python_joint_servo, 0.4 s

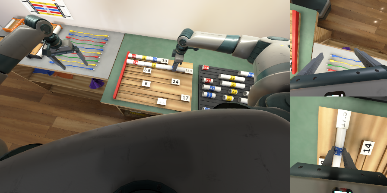R joints 58 50 -82 96 67 -76 -19, 572 -332 838, 0 0 -100, -92 39 0, 32. L joints 62 45 -66 88 70 -92 39, 649 328 947, 0 0 -100, 0 100 0, 128. Torso joints 833. Base. Head -12 68. Camera 113 -12 1533, 37 -8 -93, -21 -98 0
right.servo_j([1.013, 0.878, -1.431, 1.681, 1.178, -1.319, -0.337])
right.gripper.move(0.032)
left.servo_j([1.079, 0.777, -1.158, 1.542, 1.225, -1.610, 0.687])
left.gripper.move(0.128)
torso.move(0.833)
base.move(0.000, 0.000, 0.000)
head.move(-0.210, 1.179)

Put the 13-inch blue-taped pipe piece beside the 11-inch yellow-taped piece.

right.servo_j([1.008, 0.874, -1.433, 1.672, 1.175, -1.313, -0.340])
right.gripper.move(0.042)
head.move(-0.207, 1.179)
